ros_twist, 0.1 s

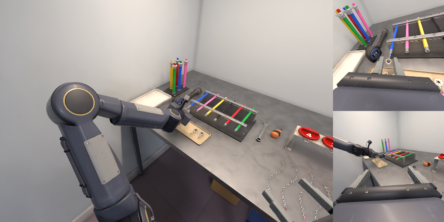R 375 -69 145, 58 81 -7, 81 -58 -3, 110. L 558 371 80, 87 26 -41, 10 -92 -37, 27. Camera 37 56 546, 60 50 -62, 64 -77 0

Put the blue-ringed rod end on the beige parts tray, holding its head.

right_twist: {linear: {x: 0.000, y: 0.000, z: 0.000}, angular: {x: 0.00, y: 0.00, z: 0.00}}
right_gripper: {position: 0.110}
left_twist: {linear: {x: 0.002, y: -0.006, z: 0.014}, angular: {x: -0.03, y: 0.49, z: 0.47}}
left_gripper: {position: 0.027}
